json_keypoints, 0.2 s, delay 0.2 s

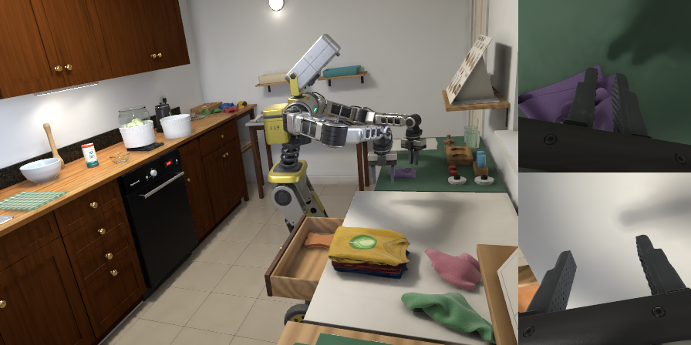R 398 -225 897, 1 0 -100, 99 -10 1, 60. L 554 164 841, 0 0 -100, 77 -64 0, 16. Base. Camera 364 -1817 1501, -28 91 -31, 96 25 -14
{"right": {"points": [397.3, -224.8, 1017.2, 358.3, -220.7, 896.9, 437.8, -228.7, 897.4]}, "left": {"points": [553.6, 164.0, 960.8, 567.6, 152.7, 840.8, 540.0, 175.6, 840.8]}, "base": [0.0, 0.0, 0.000]}

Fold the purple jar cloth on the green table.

{"right": {"points": [397.1, -224.8, 1017.2, 358.1, -220.7, 897.0, 437.7, -228.7, 897.5]}, "left": {"points": [542.1, 166.6, 992.3, 561.2, 151.2, 872.4, 523.6, 182.4, 872.3]}}
